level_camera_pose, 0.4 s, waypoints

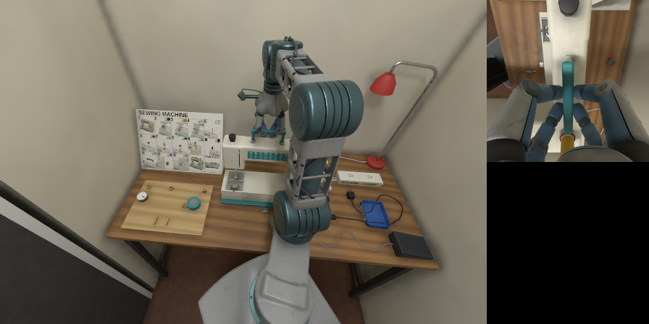R 91 472 587, 0 100 0, 77 0 64, 22, tips 0 -20 157, 21 0 157, 0 21 157, -20 0 157. Base. Head -26 47. Camera 1533, 0 74 68, 100 0 0
R523618397500600500577500564022t500500500i500500500m500500500r500500500 B500500500 E500500

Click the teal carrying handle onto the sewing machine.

R523619397500600500577500564008t501513494i477500488m504479489r520500489
